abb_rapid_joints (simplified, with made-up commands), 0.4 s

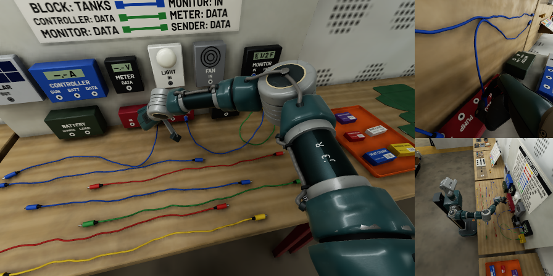R joints 98 14 -115 76 67 -35 -35, 713 57 68, 77 -26 -58, 0 91 -41, 2, tips 23 35 105, 18 57 108, 6 46 62, -10 43 55, -22 42 50. Torso joints 659. Base. Head -12 45. Camera 134 -19 522, 69 -15 -71, -21 -98 0
MoveAbsJ [98.4,13.8,-114.8,76.2,67.3,-35.1,-35.2], v10, fine, tool0;
g_MoveTo 1.7;
Set_thumb [22.9,34.8,105.2];
Set_index [18.3,57.2,107.8];
Set_middle [6.2,45.7,62.2];
Set_ring [-10.0,43.1,55.2];
Set_little [-21.8,42.5,50.5];
Set_torso [658.6];
Set_base [0.0,0.0,0.0];
Set_head [-12.0,44.9];

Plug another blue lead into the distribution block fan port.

MoveAbsJ [95.7,13.3,-115.0,73.5,67.0,-33.3,-36.6], v80, fine, tool0;
g_MoveTo 0.1;
Set_thumb [23.1,45.4,100.0];
Set_index [19.9,46.5,102.1];
Set_middle [6.3,45.7,62.3];
Set_ring [-10.2,43.6,54.5];
Set_little [-21.3,42.5,50.8];
Set_base [0.1,0.1,0.0];
